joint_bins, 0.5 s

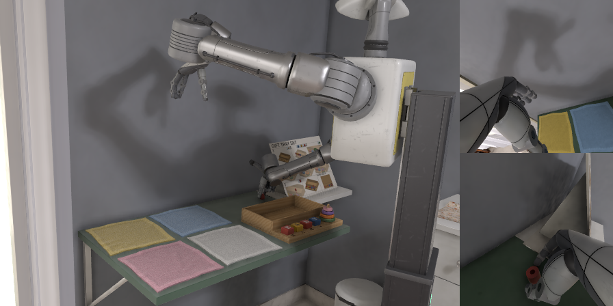R joints 22 46 -46 70 9 -70 140, 622 -562 29, 35 -2 -94, -6 -100 0, 22, tips 14 23 134, 17 77 135, 7 47 80, -10 43 71. L joints 98 38 -68 83 -112 85 -114, 675 -17 528, 0 0 -100, -100 0 0, 104, tips 9 10 133, 25 -112 135, 6 -113 135, -11 -113 131. Torso joints 886. Base. Camera -195 1266 669, 47 -86 -22, -87 -49 4

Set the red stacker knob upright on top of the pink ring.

130 128 123 125 129 131 131 58 128 128 128 128 128 128 128 128 128 128 128 128 128 128 128 128 128 128 128 255 128 128 128 128 128 128 128 128 128 128 128 128 128 128 128 128
